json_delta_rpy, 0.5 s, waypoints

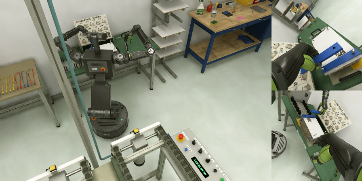R 344 -275 1164, 1 1 -100, 43 90 1, 51, tips 15 14 124, 21 80 126, 4 79 125, -13 80 121, -28 82 109. L 473 166 1078, 0 0 -100, -44 90 0, 25, tips 15 -26 124, 22 -65 126, 4 -65 125, -12 -65 122, -27 -62 110. Base. Camera -1598 -478 2442, 68 5 -73, 5 -100 -1

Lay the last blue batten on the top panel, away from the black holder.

{"right": {"position": {"x": 0.1, "y": -0.9, "z": -0.3}, "rotation": {"roll": 0.0, "pitch": -0.3, "yaw": -0.3}, "thumb": {"thumb_x": -0.1, "thumb_y": 0.2, "thumb_z": 0.0}, "index": {"index_x": 0.0, "index_y": -0.1, "index_z": 0.0}, "ring": {"ring_x": 0.0, "ring_y": 0.1, "ring_z": 0.0}, "little": {"little_x": 0.0, "little_y": -0.1, "little_z": 0.0}}, "left": {"position": {"x": 32.5, "y": -119.5, "z": -3.6}, "rotation": {"roll": -0.2, "pitch": -0.2, "yaw": 2.1}, "grip": 0.09, "thumb": {"thumb_x": -0.1, "thumb_y": -20.9, "thumb_z": -6.0}, "index": {"index_x": -0.6, "index_y": 11.3, "index_z": -3.1}, "middle": {"middle_x": -0.5, "middle_y": 5.7, "middle_z": -1.6}, "ring": {"ring_x": -0.2, "ring_y": 3.5, "ring_z": -0.8}, "little": {"little_x": 0.2, "little_y": -0.6, "little_z": 0.0}}, "base": {"forward": 0.1, "left": 0.3, "turn_left": 0.0}}
